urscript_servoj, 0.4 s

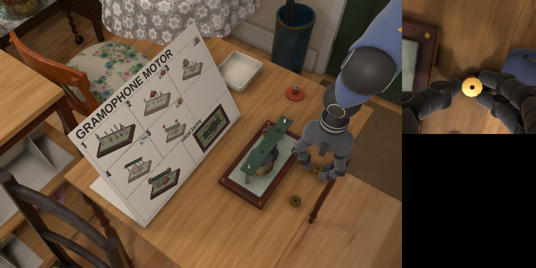R joints 125 32 -119 137 -63 14 -6, 520 -117 22, 0 0 -100, -96 -29 0, 20, tips 0 -21 177, 15 23 178, -15 20 178. Torso joints 485. Base. Camera 361 431 882, 42 -40 -81, -73 -69 -4
servoj([2.1822, 0.5569, -2.0695, 2.3926, -1.1066, 0.2427, -0.1031])
rq_move(222)
set_thumb([0.000, -0.021, 0.177])
set_index([0.015, 0.023, 0.178])
set_middle([-0.015, 0.020, 0.178])
set_torso([0.485])
set_base([0.000, 0.000, 0.0000])

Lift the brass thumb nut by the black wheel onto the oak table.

rq_move(170)
set_thumb([0.000, -0.039, 0.176])
set_index([0.015, 0.038, 0.177])
set_middle([-0.015, 0.034, 0.178])
set_base([0.000, 0.000, -0.0003])
